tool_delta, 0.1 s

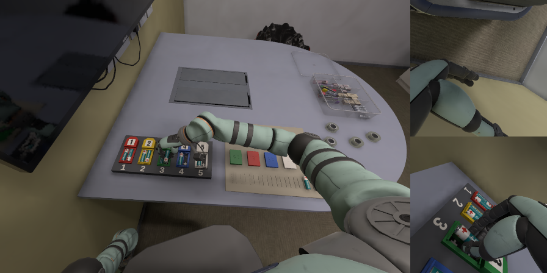R -117 528 284, -22 97 -8, -97 -21 8, 9, tips 13 27 105, 18 48 106, 3 49 105. L -302 858 -136, -35 5 -94, -20 -98 2, 81, tips 13 10 103, 18 -89 104, 3 -90 105. Base. Head -17 46. Camera 1326, 4 81 58, 100 -5 0

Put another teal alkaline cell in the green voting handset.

R498499501499499501491t502517494i499490497m501495498 L500500500500500500500
